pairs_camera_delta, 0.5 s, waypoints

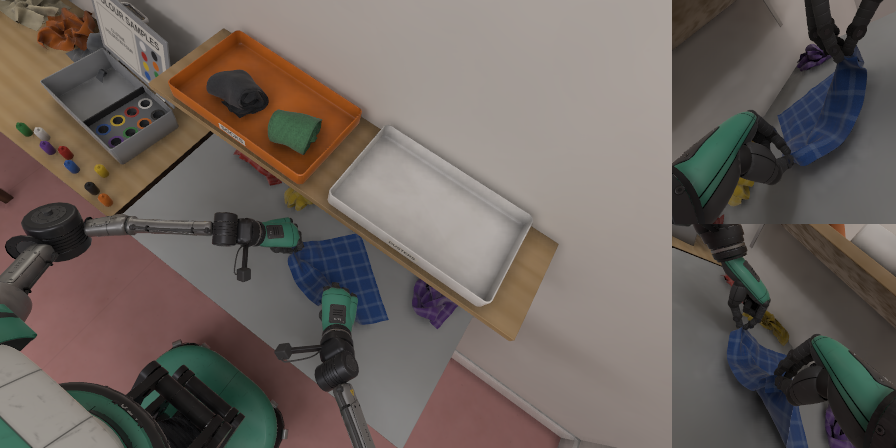R -17 180 855, -8 9 99, 11 -99 10, 0, tips 17 45 122, 22 57 126, 5 53 125, -13 48 121, -28 50 109. L -114 68 947, 10 35 93, -97 24 1, 0, tips 16 -41 122, 16 -55 124, 7 -45 63, -11 -43 56, -22 -42 51. Base. Camera 978, 11 -39 -91

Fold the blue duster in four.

R: position x=-5 y=+9 z=-10 rotation rx=-1.1 ry=-0.5 rz=-1.1 thumb thumb_x=+5 thumb_y=+34 thumb_z=-22 index index_x=-2 index_y=-26 index_z=-13 middle middle_x=+0 middle_y=-12 middle_z=-6 ring ring_x=+0 ring_y=+0 ring_z=+0 | L: position x=-42 y=+2 z=-37 rotation rx=+0.5 ry=+0.1 rz=-3.4 thumb thumb_x=+5 thumb_y=-35 thumb_z=-21 index index_x=+8 index_y=+35 index_z=-22 middle middle_x=+0 middle_y=+0 middle_z=+0 ring ring_x=+0 ring_y=+0 ring_z=+0 little little_x=+1 little_y=+1 little_z=+0 | base forward=+0 left=+0 turn_left=+0.0
